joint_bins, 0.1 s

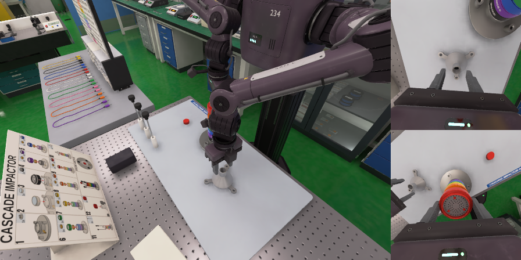R joints 115 9 -106 112 -70 18 38, 364 23 217, 0 0 -100, -43 -90 0, 76. L joints 107 36 -127 103 -61 7 61, 472 186 103, 0 0 -100, -100 5 0, 50. Torso joints 761. Base. Camera 728 465 652, -36 -62 -70, -82 56 -7

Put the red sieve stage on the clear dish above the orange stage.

127 128 127 128 129 127 128 155 126 127 128 127 129 127 128 115 128 128 128 128
